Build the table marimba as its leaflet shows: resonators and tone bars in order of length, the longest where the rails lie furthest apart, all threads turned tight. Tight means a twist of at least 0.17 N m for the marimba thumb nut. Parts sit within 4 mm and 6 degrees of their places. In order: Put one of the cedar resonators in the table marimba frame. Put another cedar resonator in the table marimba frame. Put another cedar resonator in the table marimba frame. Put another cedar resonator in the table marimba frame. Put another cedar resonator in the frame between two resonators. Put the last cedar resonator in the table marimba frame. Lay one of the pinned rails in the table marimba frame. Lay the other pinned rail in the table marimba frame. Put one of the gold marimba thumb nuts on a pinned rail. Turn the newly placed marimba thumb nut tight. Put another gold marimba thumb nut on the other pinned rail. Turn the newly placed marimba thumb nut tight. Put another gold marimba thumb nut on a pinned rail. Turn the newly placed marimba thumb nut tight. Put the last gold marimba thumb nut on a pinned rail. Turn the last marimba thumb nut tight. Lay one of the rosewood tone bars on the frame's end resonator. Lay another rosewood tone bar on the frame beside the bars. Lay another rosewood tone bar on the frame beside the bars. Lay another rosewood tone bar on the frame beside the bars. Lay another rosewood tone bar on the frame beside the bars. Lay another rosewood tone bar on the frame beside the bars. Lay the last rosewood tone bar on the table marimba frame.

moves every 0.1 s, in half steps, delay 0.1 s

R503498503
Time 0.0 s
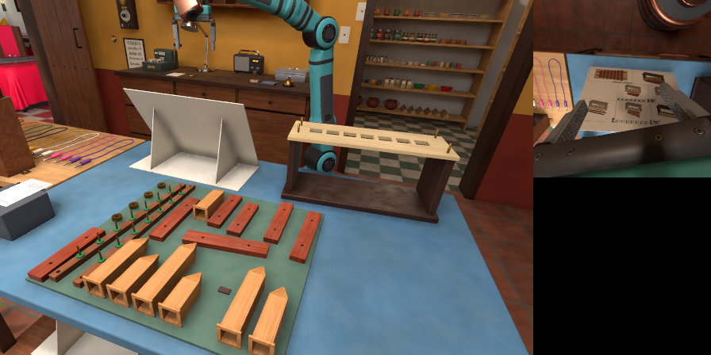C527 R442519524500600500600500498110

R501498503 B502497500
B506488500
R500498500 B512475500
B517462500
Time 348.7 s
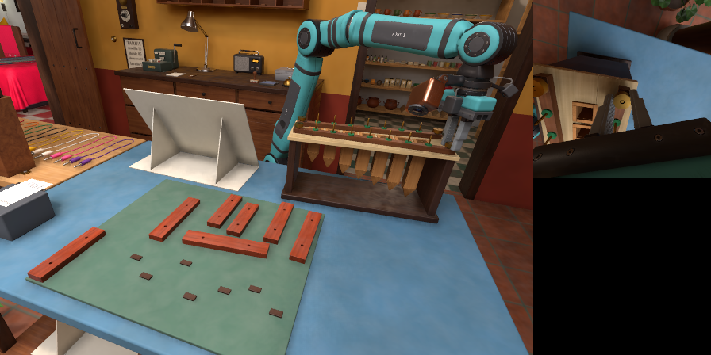C527 R621560423500600500517500402024

R497496501500504500504
hold
R497496501500502500500
R499496502500500500510
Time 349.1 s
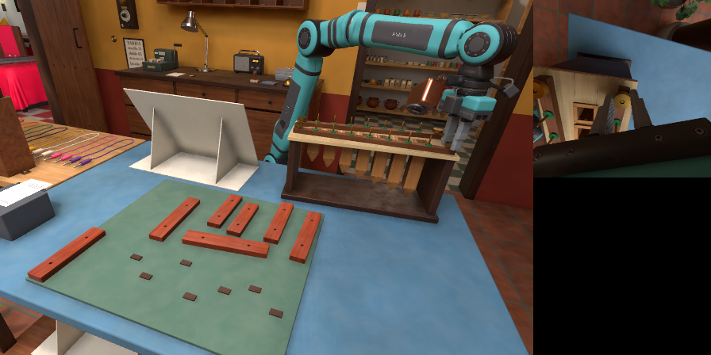C527 R621560423500600500516500401024

R499496502500500500507
hold
R496480500
R492456499500500500516
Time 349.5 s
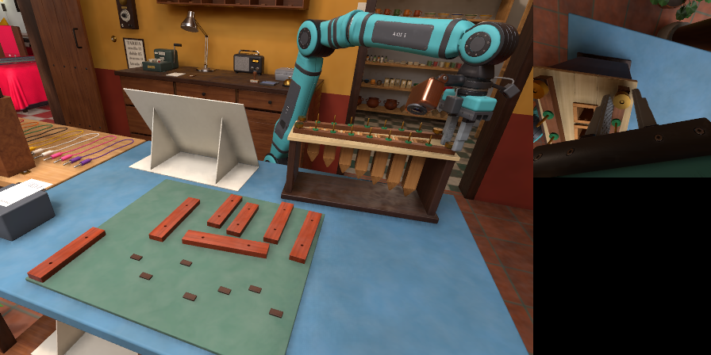C527 R621560423500600500516500401031

R467438491500502500500
R430434481500506500500
R393450471500508500500
R373468463500510500500
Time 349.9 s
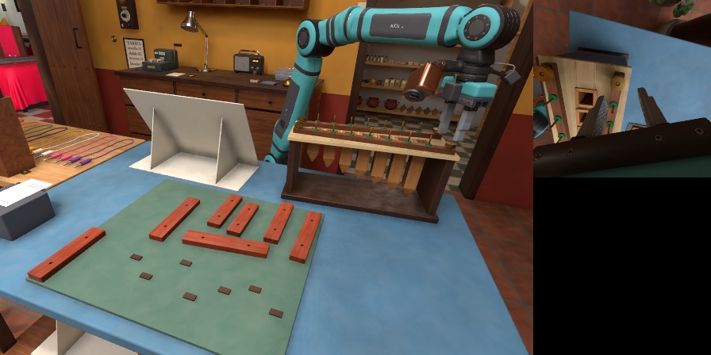C527 R615552421500600500514500401047

R363490459500510500500
R362502458500510500500
R362514458500510500500
R362520458499510502500
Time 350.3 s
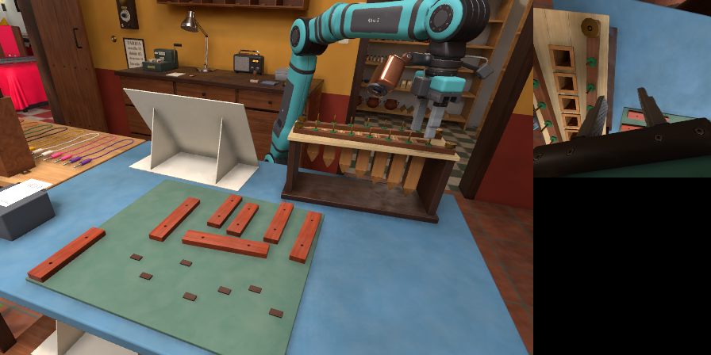C527 R594550414501600500509500400047

R363528459499510502500
R363532459499510502500
R365536462499510502500
R364540464499510502500
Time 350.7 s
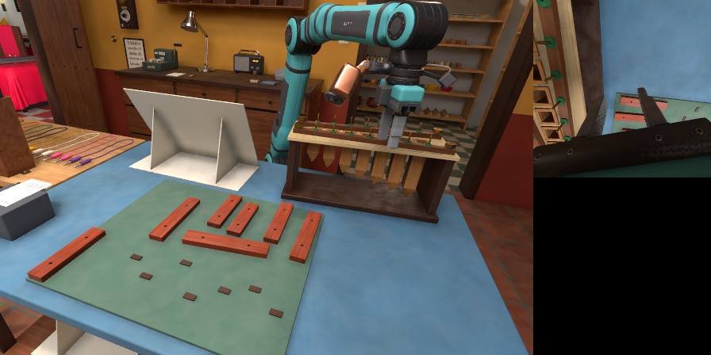C527 R572555407501600501503501400047

R366544464497510501500
R368548465497510501500
R370550464499510502500
R370554464499510502500
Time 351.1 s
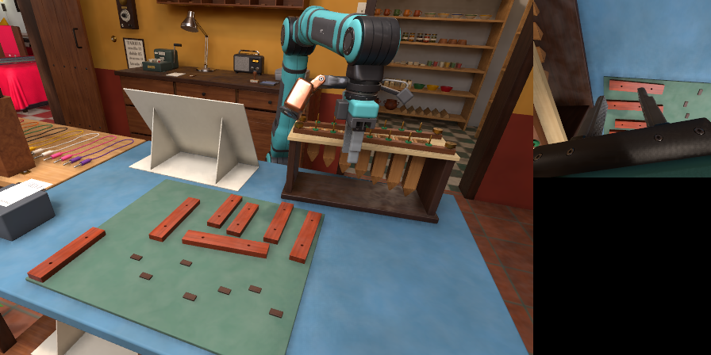C527 R551562401501600500497500400047

R372556465499508502500
R372558465500508500500
R374558465500508500500
R375560463499510502500
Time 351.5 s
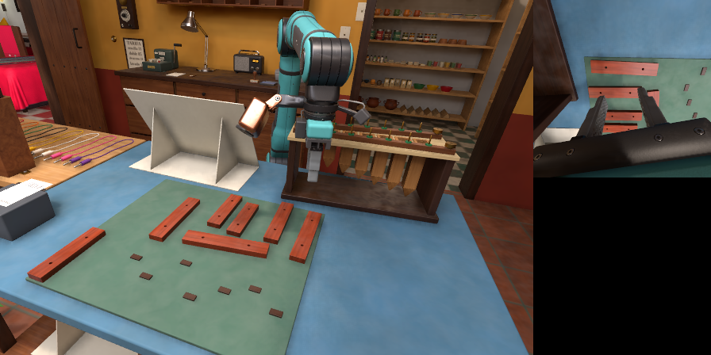C527 R530572395501600500493500400047

R375562463499510502500
R375560463499510502500
R377562464499508502500
R379568463499508502500
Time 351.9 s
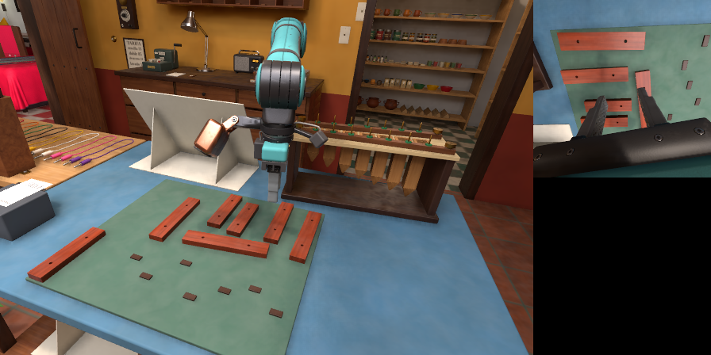C527 R509582389501600500487501401047

R387578466499508502500
R396590470499508502500
R419594477499506502500
R444590484
